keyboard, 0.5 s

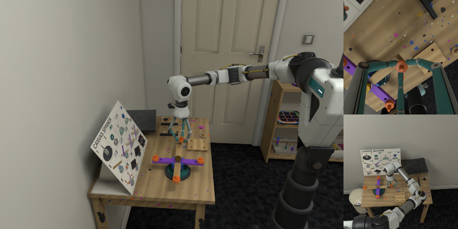R 47 798 1123, 1 100 0, 96 -1 27, 27, tips 0 -17 199, 18 11 199, -19 11 199. Base. Camera 900, 0 50 87, 100 0 0

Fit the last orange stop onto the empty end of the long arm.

> a5 f1 s1 x14
